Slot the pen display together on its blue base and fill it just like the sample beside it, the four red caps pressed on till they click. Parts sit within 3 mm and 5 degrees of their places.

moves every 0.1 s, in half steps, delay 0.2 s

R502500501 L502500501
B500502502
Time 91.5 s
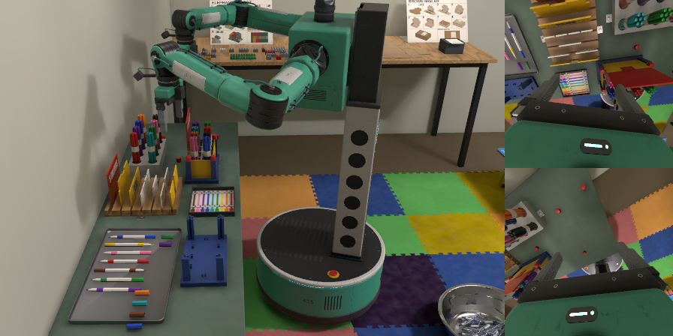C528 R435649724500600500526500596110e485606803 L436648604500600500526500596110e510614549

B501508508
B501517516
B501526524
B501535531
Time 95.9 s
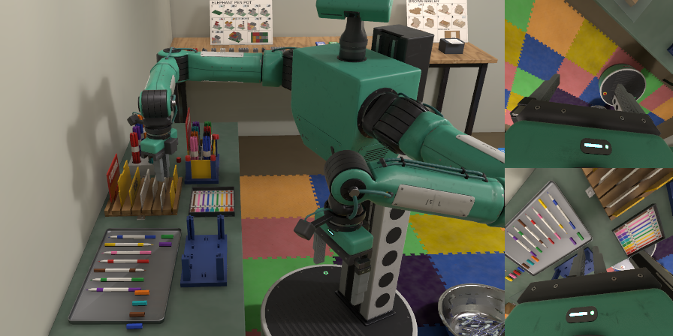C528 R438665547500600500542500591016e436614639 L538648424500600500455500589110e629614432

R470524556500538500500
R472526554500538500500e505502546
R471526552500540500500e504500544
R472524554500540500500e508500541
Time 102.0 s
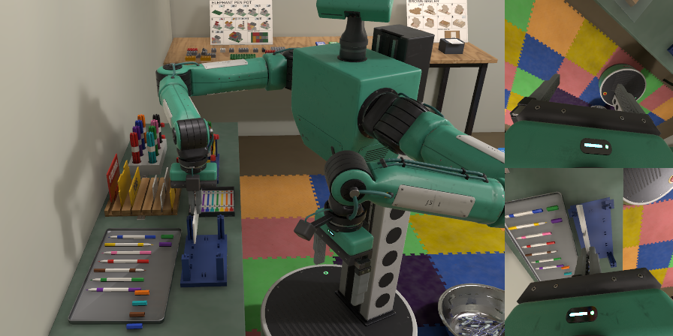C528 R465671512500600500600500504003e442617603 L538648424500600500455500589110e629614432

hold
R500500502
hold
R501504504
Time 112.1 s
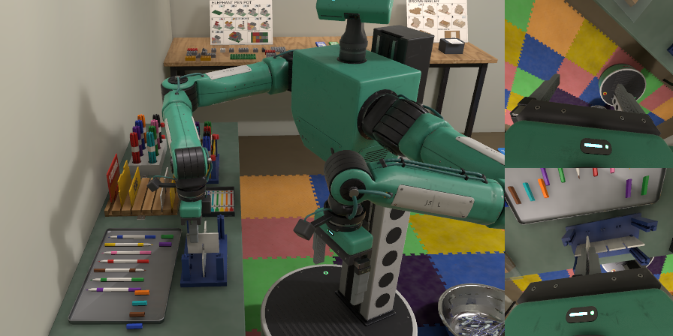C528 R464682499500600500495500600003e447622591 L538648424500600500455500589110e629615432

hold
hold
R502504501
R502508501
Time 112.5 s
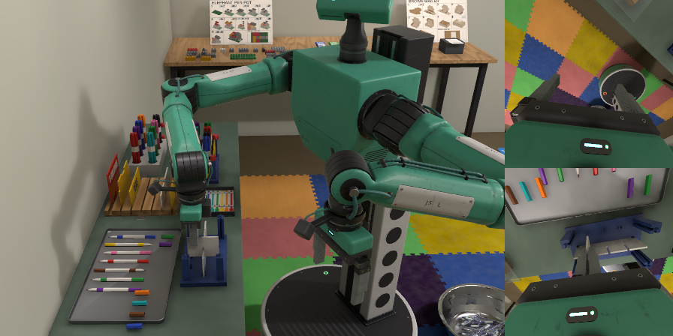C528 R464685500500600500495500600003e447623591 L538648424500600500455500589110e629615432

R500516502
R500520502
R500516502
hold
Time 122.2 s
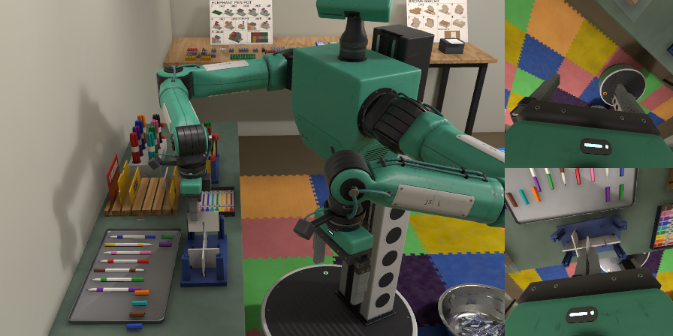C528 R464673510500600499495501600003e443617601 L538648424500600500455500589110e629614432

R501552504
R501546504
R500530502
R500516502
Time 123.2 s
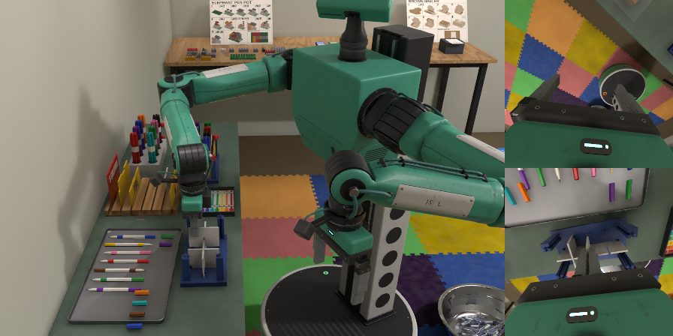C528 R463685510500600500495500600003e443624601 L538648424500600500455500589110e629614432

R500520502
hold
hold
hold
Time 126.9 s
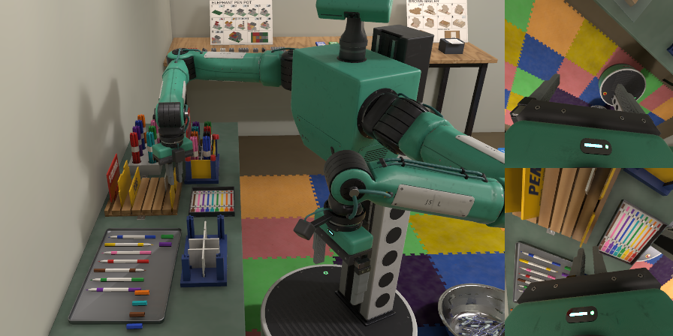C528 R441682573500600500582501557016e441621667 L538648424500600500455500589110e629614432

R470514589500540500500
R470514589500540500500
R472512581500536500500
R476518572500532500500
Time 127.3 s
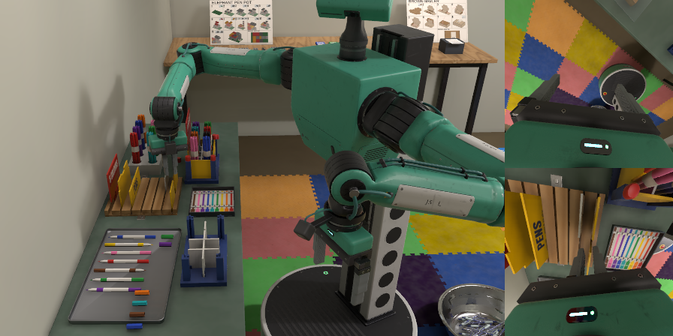C528 R435685592500600500595500531016e448621684 L538648424500600500455500589110e629614432

R484518553500524500500
R490516535500516502500
R496510517
R499504506500502500500
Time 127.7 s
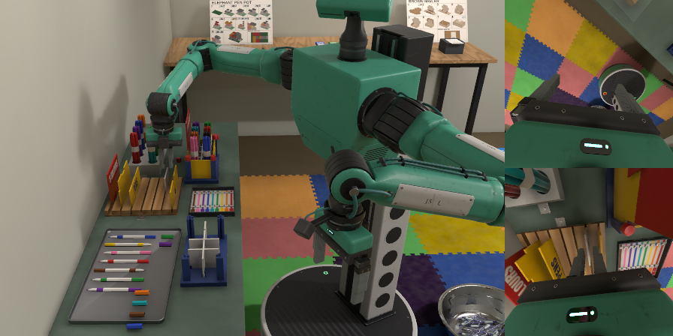C528 R430688606500600500600500508016e455622695 L538648424500600500455500589110e629614432

R500502500
hold
R500506500
R502524501
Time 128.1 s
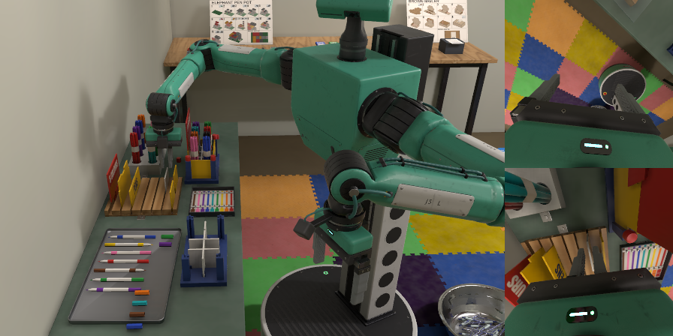C528 R429689608500600500600500505016e456622697 L538648424500600500455500589110e629614432

R502542500
R502540500
R500524500
R502512501
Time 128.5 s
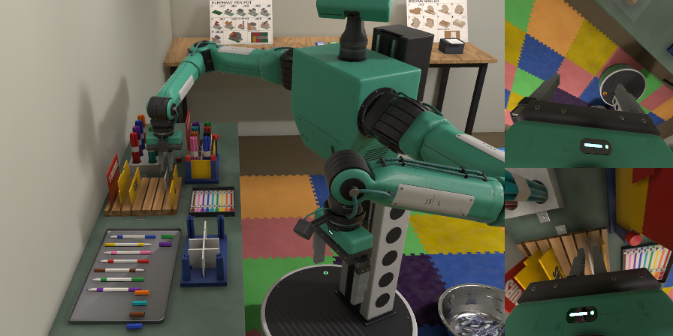C528 R429693608500600500600500505016e456623696 L538648424500600500455500589110e629614432

hold
hold
R500500502500500500484
hold
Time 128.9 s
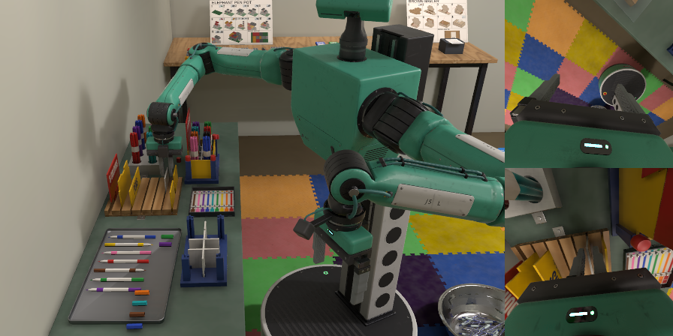C528 R429697608500600500600500505016e456625696 L538648424500600500455500589110e629614432

hold
hold
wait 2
R502478500
R503452497500498500500e498474500
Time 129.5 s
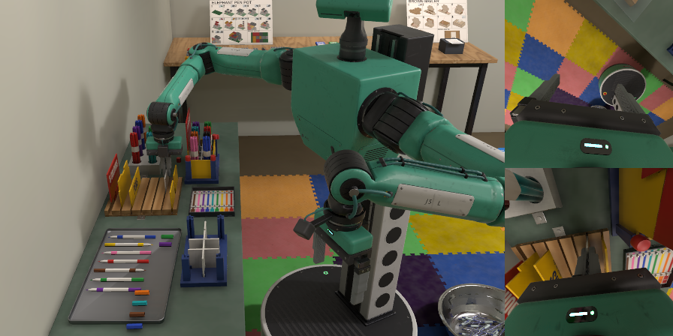C528 R429696608500600500600500505003e456625696 L538648424500600500455500589110e629614432

R507428486500492500500
R512416472500484500500
R519422452500476500500
R526436438500468500500
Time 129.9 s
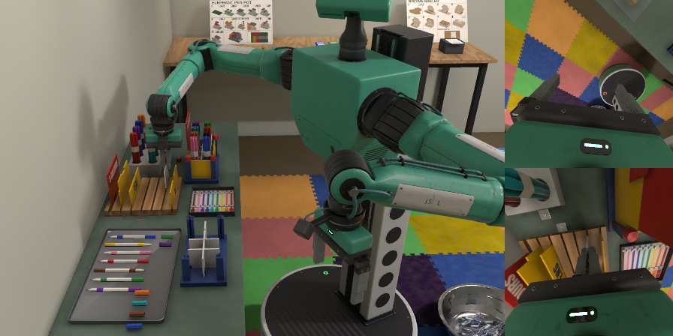C528 R429690607500600500600500506003e455621696 L538648424500600500455500589110e629614432

R528456430500464500500
R528474428500462500500
R528488430500462500500e466486434
R530494429500464500500e469484431 Le496492499
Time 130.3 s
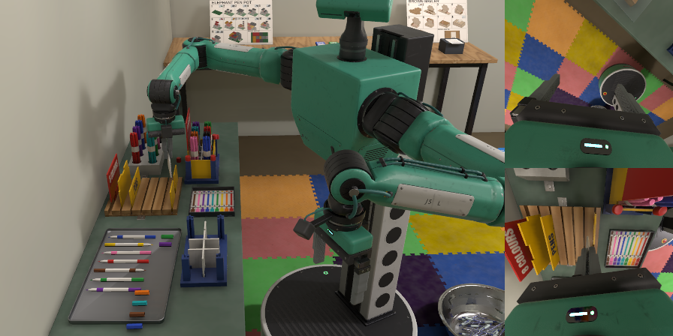C528 R434673595500600500596500528003e450617687 L538648424500600500455500589110e629614432

R530496429500464500500
R530498429498462500500
R528496430498462500500
R528496430500464500500
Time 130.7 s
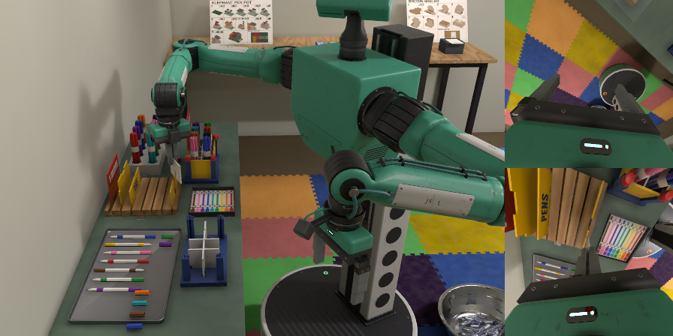C528 R440671579500600501585500553003e443616672 L538648424500600500455500589110e629614432

R528496430500464500500
R530496429498462500500
R530498429498462500500
R531498431500462500500e492486422
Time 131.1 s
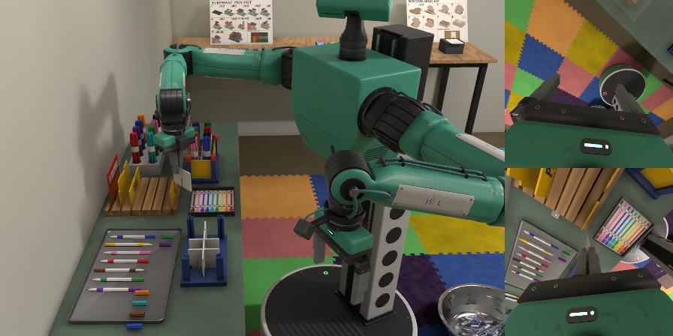C528 R446670564500600501567500574003e438616657 L538648424500600500455500589110e629614432

R529496431500464500500
R528496430500464500500
R528496430498462500500
R529498431498462500500
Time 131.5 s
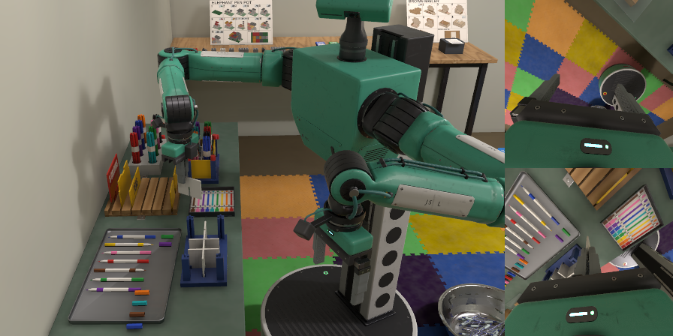C528 R452669549500600500545500590003e436615641 L538648424500600500455500589110e629614432

R529500431500464500500
R529504431500464500500
R527510434498466500500
R523514443498470500500
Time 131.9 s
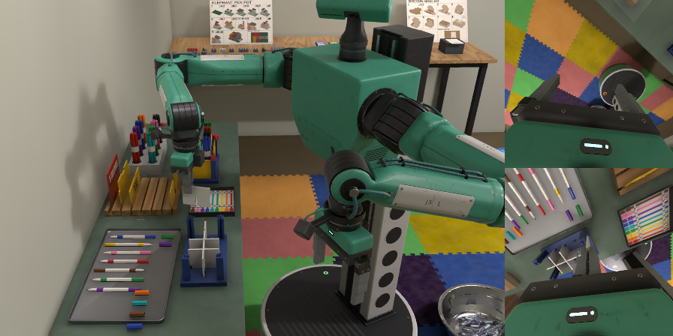C528 R458668533500600500519500598003e437615625 L538648424500600500455500589110e629614432

R517518461500478500500
R509520479500486500500
R505514495
R502506501
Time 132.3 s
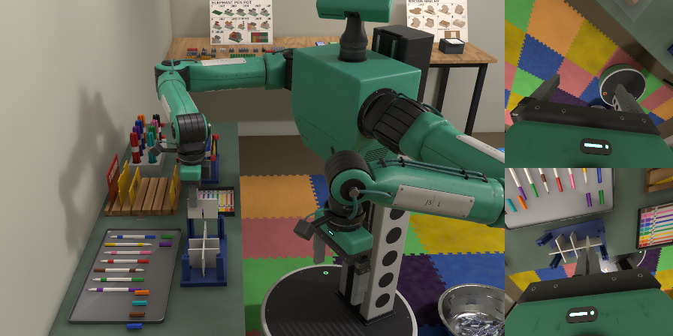C528 R463671521500600500497500600003e439616612 L538648424500600500455500589110e629614432

hold
hold
R500514502
R501528504500500498500
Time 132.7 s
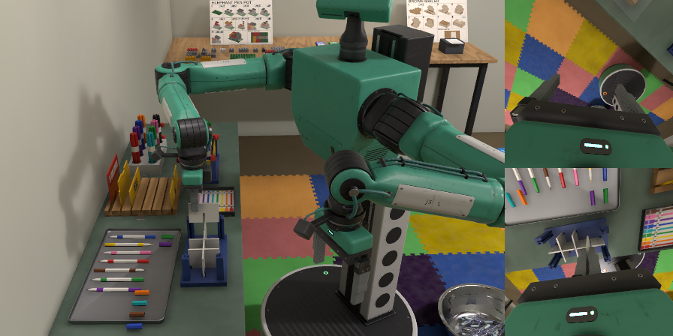C528 R463673520500600500495500600003e440617611 L538648424500600500455500589110e629614432

R501544504
R499552504
R501546504
R500530502
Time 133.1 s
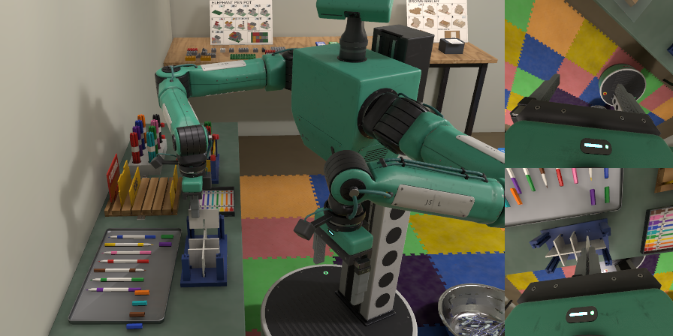C528 R463679520501600500495500600003e440620611 L538648424500600500455500589110e629614432

R502516501
hold
hold
hold
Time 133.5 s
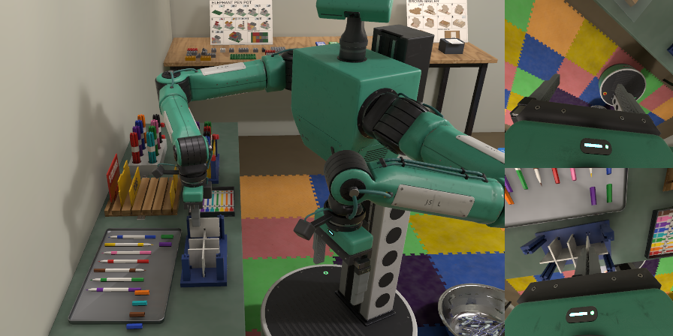C528 R463685520501600500495500600003e440624611 L538648424500600500455500589110e629614432

R499504502
R499510504
R501516504
R500520502
R500514502
hold
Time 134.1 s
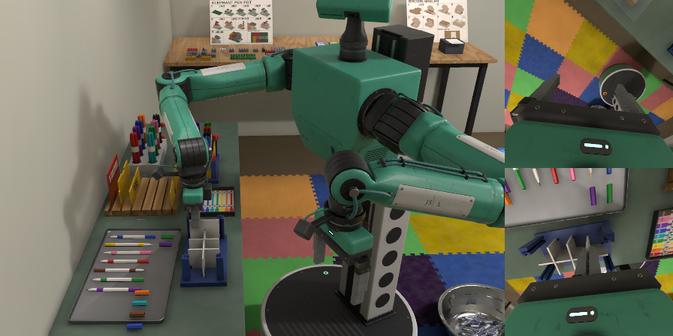C528 R463686520501600500495500600003e440625611 L538648424500600500455500589110e629614432

hold
R500516502
R500530502
R500534502
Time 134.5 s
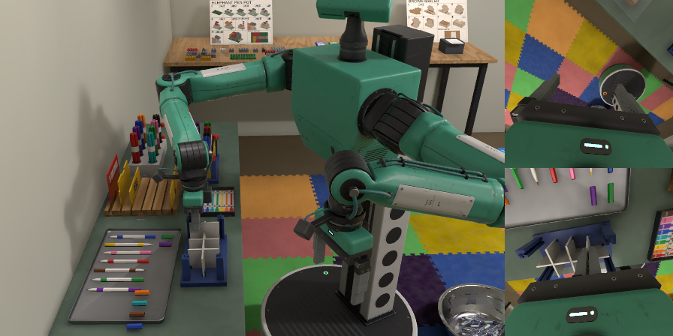C528 R463688520500600500495500600003e440626611 L538648424500600500455500589110e629614432

R500526502
hold
R500506502
hold
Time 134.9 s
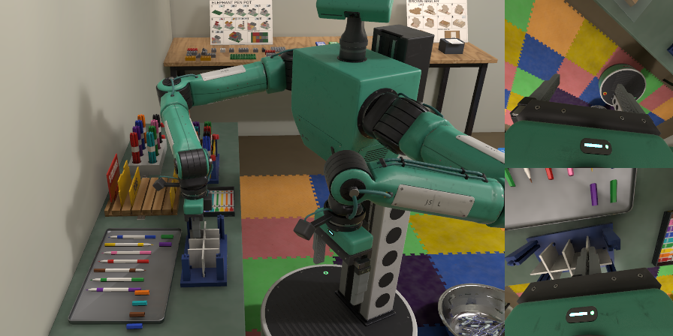C528 R463694520501600500495500600003e440629610 L538648424500600500455500589110e629614432

hold
R501506504500500500513
hold
R500504502
hold
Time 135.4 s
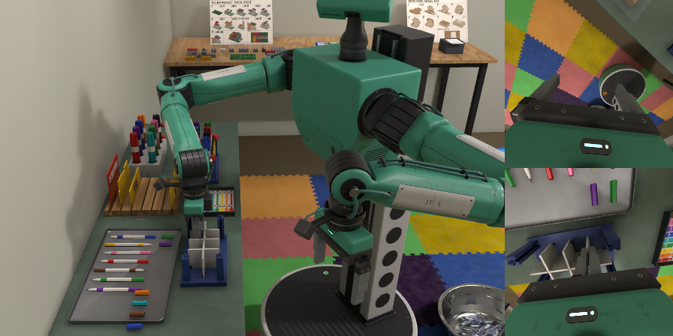C528 R463694520500600500495500600013e440629610 L538648424500600500455500589110e629614432

hold
hold
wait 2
R501476504500502500500
R498452509500506500500
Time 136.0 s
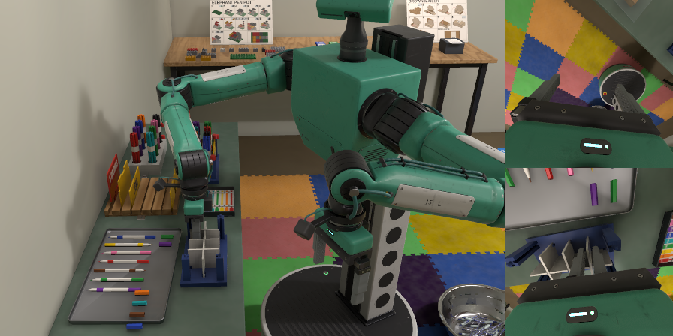C528 R463694520500600500495500600016e440629610 L538648424500600500455500589110e629614432

R492436520498514500500
R488436536498524500500
R482450547500532500500
R479468552500536500500
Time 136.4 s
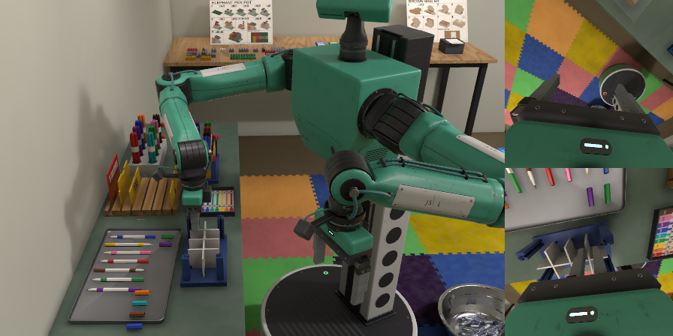C528 R462686522500600500500500600016e439625613 L538648424500600500455500589110e629614432

R479484552500538500500e491480549
R479494552500538500500e493480547
R480500554500538500500e494490553
R480504554500538500500e496500552
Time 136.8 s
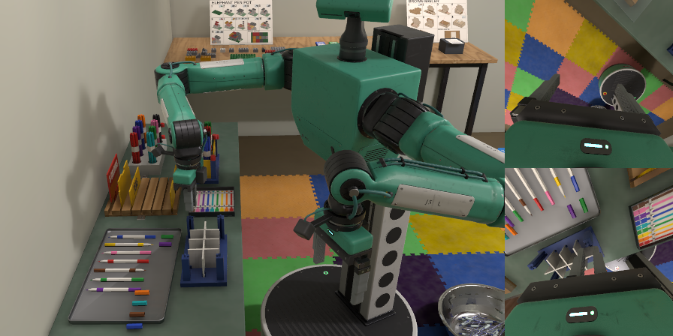C528 R458678532500600499524501597016e437620623 L538648424500600500455500589110e629614432

R478504555500538500500e497494550
R480512554502538500500
R480510554500538500500
R480508554500538500500
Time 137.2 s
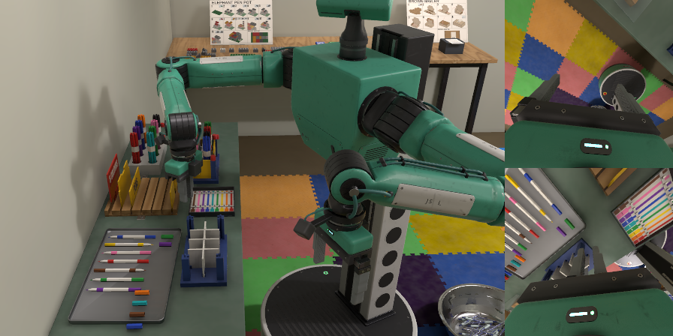C528 R454678543500600499550501586016e436620635 L538648424500600500455500589110e629614432

R478510555500538500500
R480508554500538500500
R480508554500538500500
R480508554500538500500
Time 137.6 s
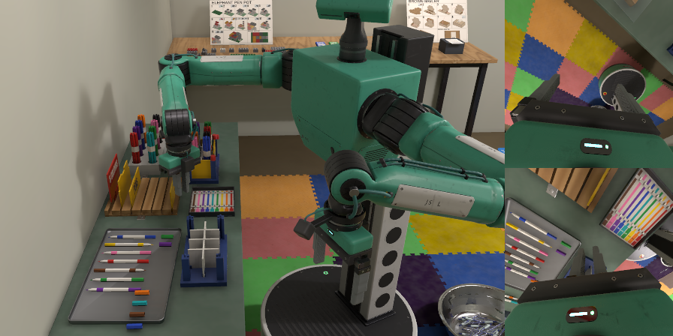C528 R449680554500600500572500569016e437621646 L538648424500600500455500589110e629614432

R479510552500538500500
R479512552500538500500
R480512554500538500500
R478512555500538500500
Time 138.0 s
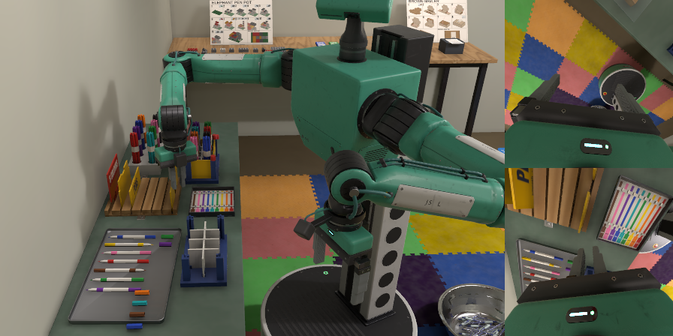C528 R445682564500600500589500546016e438622658 L538648424500600500455500589110e629614432

R480512554500538500500
R481514552500534500500e515492546
R485516541500528502500
R490516529500520502500
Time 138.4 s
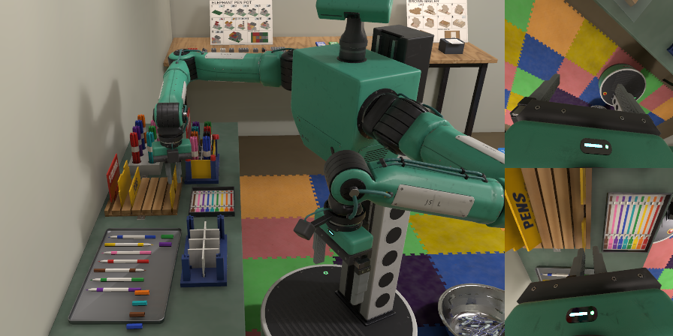C528 R440684575500600500598500520016e442623669 L538648424500600500455500589110e629614432

R495512515502510500500
hold
R500502502500500500500
hold
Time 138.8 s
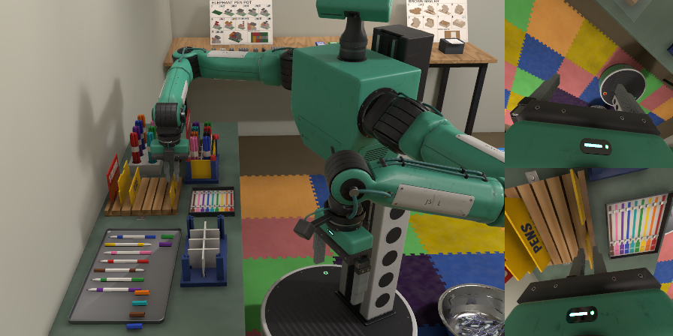C528 R438686582500600500600500505016e444623674 L538648424500600500455500589110e629614432

R500506502
R500526502
R500548502
R500544502
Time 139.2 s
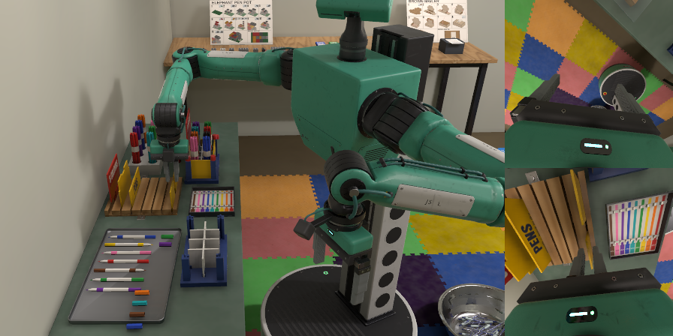C528 R438687582500600500600500505016e444623674 L538648424500600500455500589110e629614432

R500526502
R502510501
hold
hold
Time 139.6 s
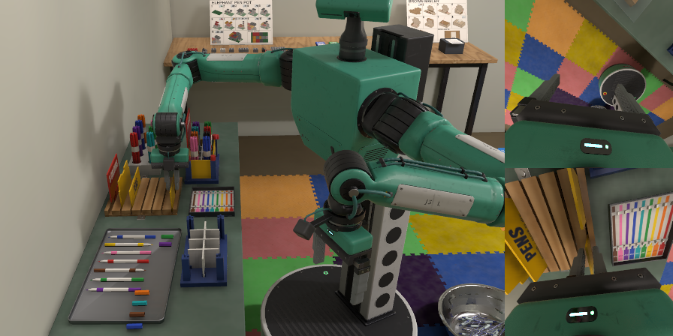C528 R438694582500600500600500505016e444626674 L538648424500600500455500589110e629614432

R500502502500500500484
hold
hold
hold
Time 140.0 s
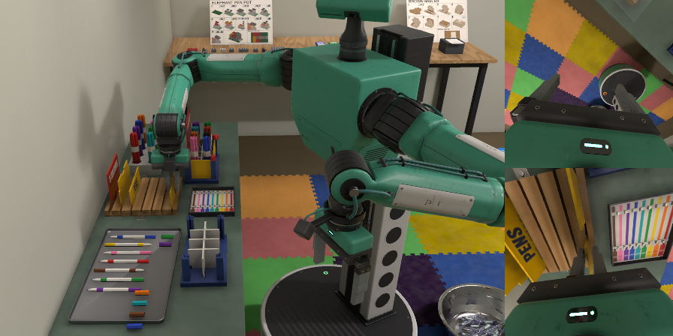C528 R438695582500600500600500505013e444627674 L538648424500600500455500589110e629614432

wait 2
R500478502
R501452498498498500500
R505426486498492500500
R512418472500486500500
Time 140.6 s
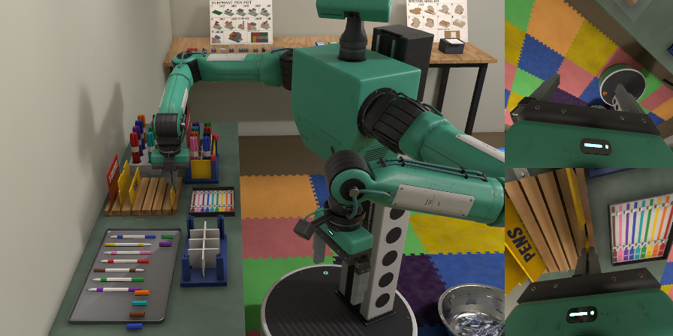C528 R438693582500600500600500505003e444626674 L538648424500600500455500589110e629614432

R517422451502476500500e480456449
R522438435500468500500
R524458427500464500500
R524478427500464500500
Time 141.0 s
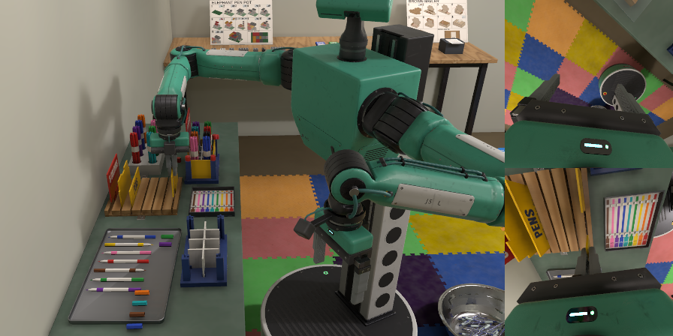C528 R440677576500600500599500515003e441619669 L538648424500600500455500589110e629614432

R524490427500464500500
R524496427500462500500
R524498427498462500500
R523498425498462500500
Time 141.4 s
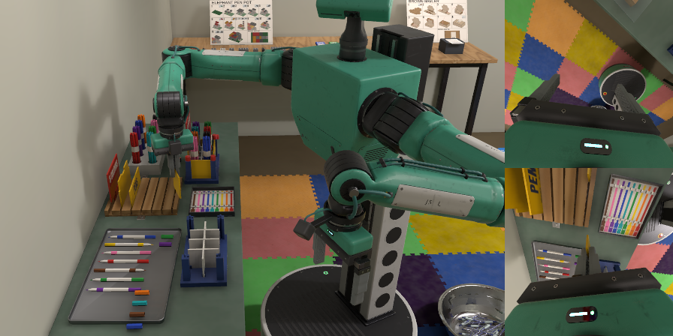C528 R444671560500600500592500540003e437616653 L538648424500600500455500589110e629614432

R524500427500464500500
R524500427500464500500e501490419
R526500426498462500500e505490419
R526498426498462500500e508490422
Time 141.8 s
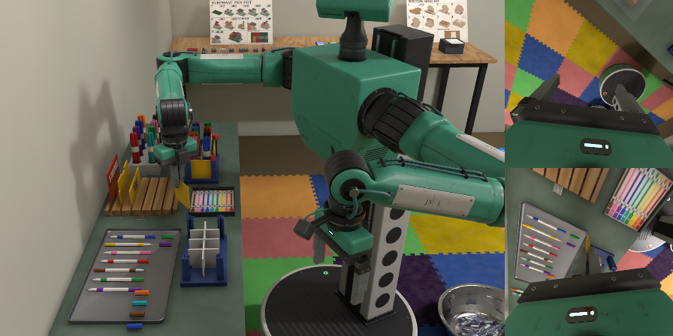C528 R449670543500600500577500564003e436617636 L538648424500600500455500589110e629614432

R524498427500464500500e512492421
R522498427500464500500
R524500427500462500500
R526498426498462500500
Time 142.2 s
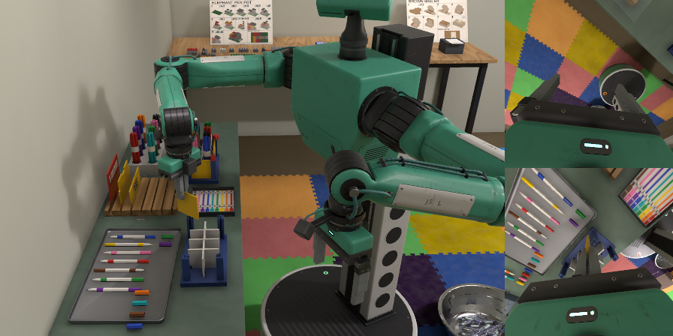C528 R454669527500600500557500582003e438616619 L538648424500600500455500589110e629614432

R526498426498462500500
R524498427498464500500
R524498427498464500500
R524498427500464500500
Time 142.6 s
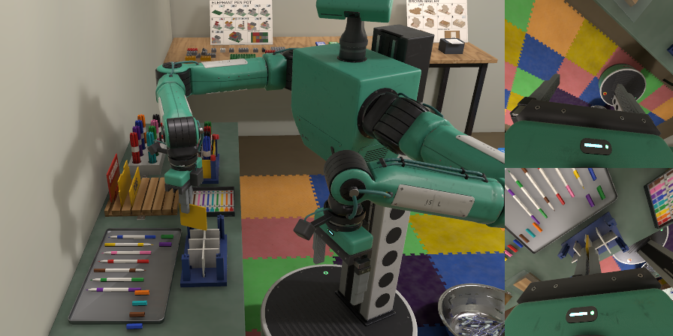C528 R458669513500600500536500593003e442616603 L538648424500600500455500589110e629614432

R523500433500464500500
R521504440498468500500
R515510457498478500500
R509514477498488500500
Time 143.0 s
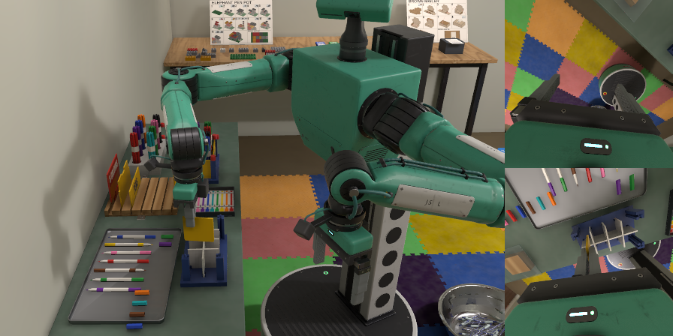C528 R464669495500600501506499600003e449615588 L538648424500600500455500589110e629614432

R503510493
hold
R500502502500500500500
hold
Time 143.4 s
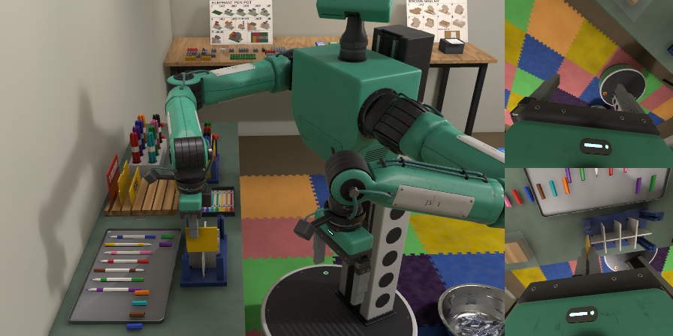C528 R466671489500600500495500600003e452617582 L538648424500600500455500589110e629614432

hold
R501508504
R499516504500500498500
R499526504
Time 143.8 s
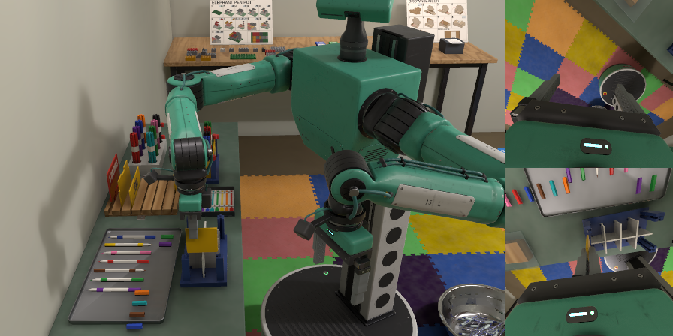C528 R466671489500600500495500600003e453617582 L538648424500600500455500589110e629614432

R499532502
R500546502
R503558503
R503566503
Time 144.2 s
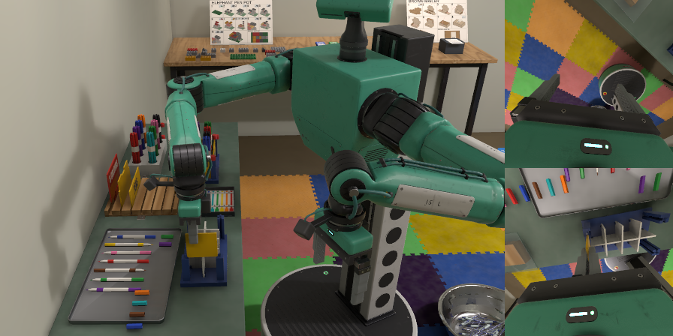C528 R465676489501600500495500600003e452619582 L538648424500600500455500589110e629614432

R500562502
R500548502
R501532504
R500516502
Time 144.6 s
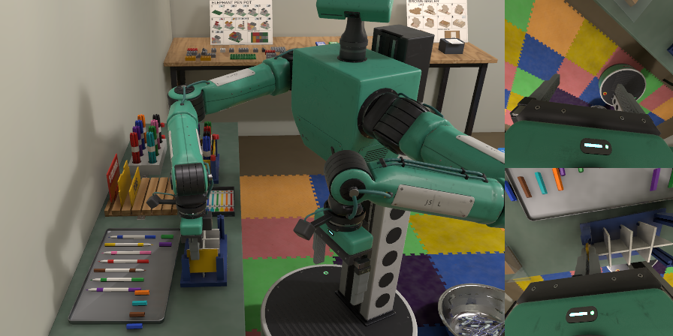C528 R465687489501600500495500600003e453626582 L538648424500600500455500589110e629614432

R500506502
hold
hold
R500506502500500500513
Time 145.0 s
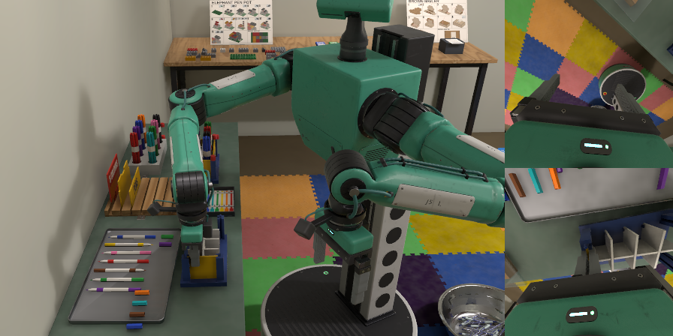C528 R465692489501600500495500600003e454628581 L538648424500600500455500589110e629614432

hold
hold
hold
hold
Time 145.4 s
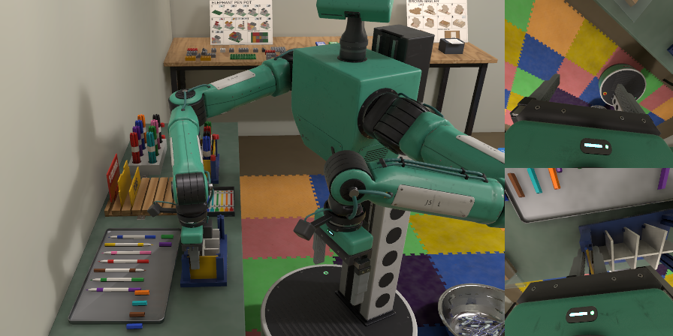C528 R465693489501600500495500600016e454628581 L538648424500600500455500589110e629614432

hold
hold
hold
hold
R499474504
